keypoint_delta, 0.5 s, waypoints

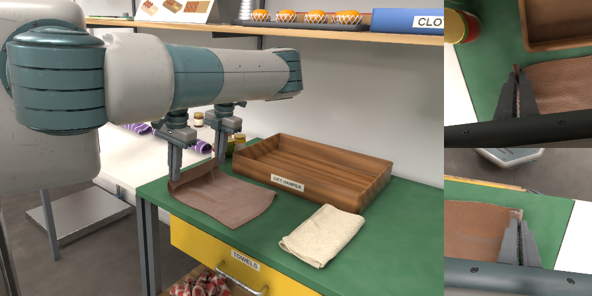R -135 461 950, -6 100 5, -77 -8 64, 4. L 3 468 1105, -6 100 5, 77 8 -64, 6. Base. Camera 529, 1 36 93, 100 -3 0

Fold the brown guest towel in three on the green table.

R533499472490500509497499503 L526498480494500505501500499 B500500500
